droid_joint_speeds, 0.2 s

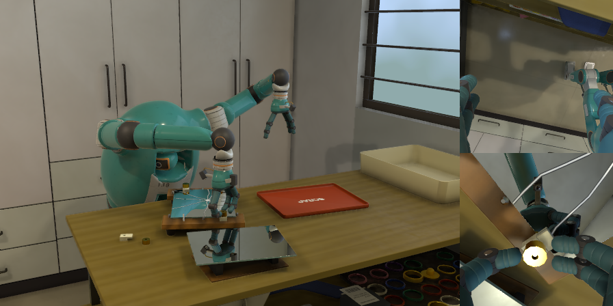R joints 127 46 -87 59 -77 90 108, 656 -140 62, 1 -1 -100, -37 93 -1, 30, tips 0 -24 130, 12 23 130, -12 23 131. L joints 127 137 -70 127 -61 109 -66, 270 450 171, -1 0 -100, 0 -100 0, 126, tips 0 75 145, 12 -74 147, -12 -74 147. Torso joints 341. Base. Camera 1816 -1011 640, -76 59 -26, 61 79 0

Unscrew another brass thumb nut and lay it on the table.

[0.04, -0.03, -0.10, -0.06, 0.07, 0.00, 2.03, 0.84, 0.000, 0.025, 0.000, 0.000, -0.026, 0.000, 0.000, -0.024, 0.000, 0.00, 0.00, 0.00, 0.00, 0.00, 0.00, 0.00, 0.00, 0.000, 0.000, 0.000, 0.000, 0.000, 0.000, 0.000, 0.000, 0.000, 0.000, 0.000, 0.000, 0.00]
